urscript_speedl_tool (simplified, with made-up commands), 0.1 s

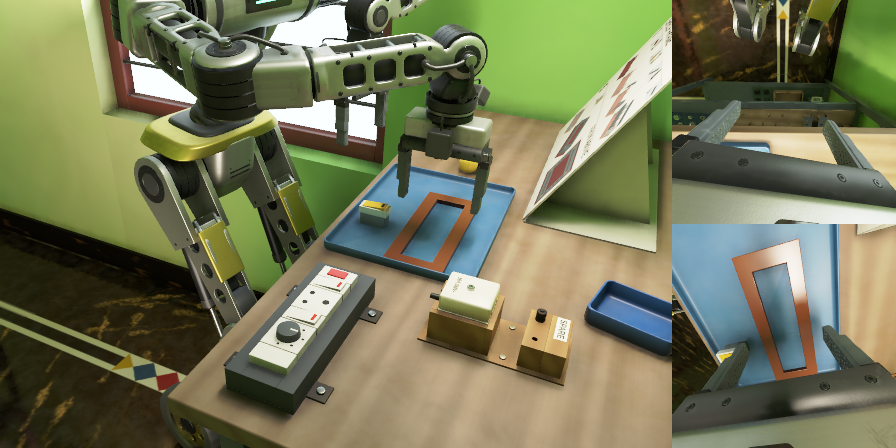R 159 405 764, 0 100 0, 90 0 -43, 99. L 58 413 1042, 0 100 0, 61 0 79, 110. Camera 470, 1 51 86, 100 -2 0

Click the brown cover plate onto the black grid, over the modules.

right: speedl(in_tool([0.012, 0.010, 0.030, 0.00, 0.00, 0.00]), a=5)
right: rq_move(26)
left: speedl(in_tool([0.000, 0.000, 0.000, 0.00, 0.00, 0.00]), a=5)
left: rq_move(0)
